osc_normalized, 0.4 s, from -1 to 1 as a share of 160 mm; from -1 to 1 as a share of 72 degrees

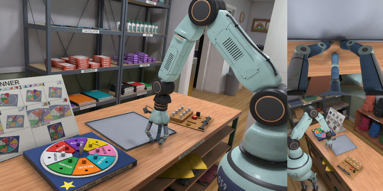R 231 -345 19, 0 0 -100, -100 -1 0, 24, tips 0 -20 146, 17 10 147, -18 10 147. Base. Camera 570 582 502, -26 -93 -27, -97 24 10

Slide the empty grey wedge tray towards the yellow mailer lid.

[0.163, -0.276, 0.002, 0.000, 0.000, 0.000, 0.65, 0.000, 0.000, 0.000, 0.000, 0.000, 0.000, 0.000, 0.000, 0.000, 0.000, 0.000, 0.000]
